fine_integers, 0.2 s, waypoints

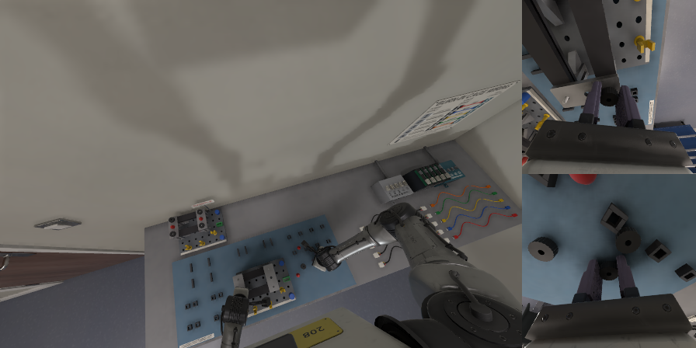R 126 -289 25, 0 0 -100, 69 -72 0, 25. L 94 103 145, 0 0 -100, -91 41 0, 25. Base. Camera 218 -19 1011, 41 -13 -90, -30 -95 0
12582,-28939,2509,29125,11759,2,2495,9437,10274,14529,17069,-26311,2,2482,0,0,0

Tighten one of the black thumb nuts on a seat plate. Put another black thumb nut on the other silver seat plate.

12596,-28733,3259,29100,11823,1,0,9444,10269,14538,17063,-26313,-3,30,2,4,-1
